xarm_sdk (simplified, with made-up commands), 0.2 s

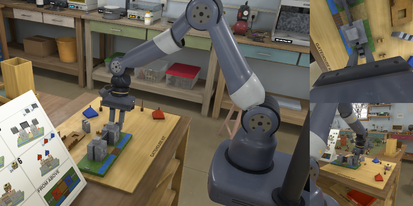R 539 59 58, -1 21 -98, 100 5 0, 22. Base. Camera 119 879 622, 29 -85 -45, -93 -35 7
arm.set_servo_cartesian([539.3, 58.6, 57.8, -179.9, -12.3, 93.0])
arm.set_gripper_position(172)
base.move(0.0, 0.0, 0.0)

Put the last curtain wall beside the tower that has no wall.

arm.set_servo_cartesian([540.3, 59.0, 84.1, -179.8, -12.3, 93.5])
base.move(0.0, -0.1, 0.0)
